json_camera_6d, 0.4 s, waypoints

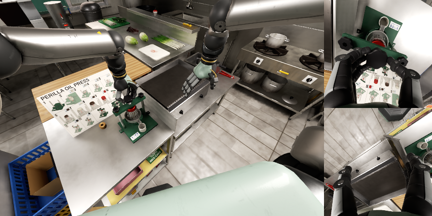R 184 -94 583, 0 63 78, -97 18 -15, 126, tips 0 -75 145, 23 74 147, 0 74 147, -23 74 147. L -194 -55 656, -1 64 77, -51 66 -55, 47, tips 0 30 144, 23 -25 146, 0 -35 147, -23 -25 146. Base. Camera 726, 0 -63 -78
{"right": {"position": [0.184, -0.094, 0.583], "rotation": [0.236, 0.754, -0.613, -0.972, 0.183, -0.149], "gripper": 0.126, "thumb": [0.000, -0.075, 0.145], "index": [0.023, 0.074, 0.147], "middle": [0.000, 0.074, 0.147], "ring": [-0.023, 0.074, 0.147]}, "left": {"position": [-0.194, -0.055, 0.656], "rotation": [0.858, 0.400, -0.323, -0.514, 0.660, -0.548], "gripper": 0.047, "thumb": [0.000, 0.030, 0.144], "index": [0.023, -0.025, 0.146], "middle": [0.000, -0.035, 0.147], "ring": [-0.023, -0.025, 0.146]}, "base": [0.000, 0.000, 0.000]}

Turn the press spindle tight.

{"right": {"position": [0.184, -0.094, 0.583], "rotation": [0.236, 0.755, -0.612, -0.972, 0.183, -0.149], "gripper": 0.126, "thumb": [0.000, -0.075, 0.145], "index": [0.023, 0.074, 0.147], "middle": [0.000, 0.074, 0.147], "ring": [-0.023, 0.074, 0.147]}, "left": {"position": [-0.194, -0.057, 0.658], "rotation": [0.086, 0.771, -0.630, -0.996, 0.062, -0.060], "gripper": 0.033, "thumb": [0.000, 0.015, 0.141], "index": [0.023, -0.021, 0.145], "middle": [0.000, -0.021, 0.145], "ring": [-0.023, -0.019, 0.145]}, "base": [0.000, 0.000, -0.001]}
